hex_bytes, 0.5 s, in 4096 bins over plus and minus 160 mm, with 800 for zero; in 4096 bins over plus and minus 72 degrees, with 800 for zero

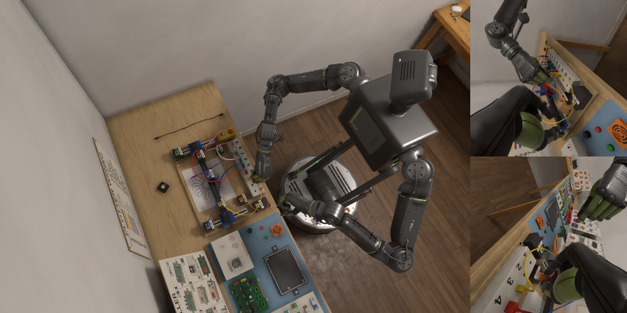R 121 1318 444, -51 83 -24, 41 -1 -91, 0, tips 15 37 124, 16 59 125, 7 45 62, -10 43 56, -22 42 51. L 222 1258 296, -61 75 -27, 41 0 -91, 7, tips 15 -31 124, 15 -62 125, 7 -44 75, -10 -40 66, -22 -39 59. Base. Camera 1424, 3 92 38, 100 -3 0

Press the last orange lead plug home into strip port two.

86F8208BE800800800FFF800800800800800800800800800800800800800800800800800800800800800EE5800800800800800800800800800800800800800800800800800800
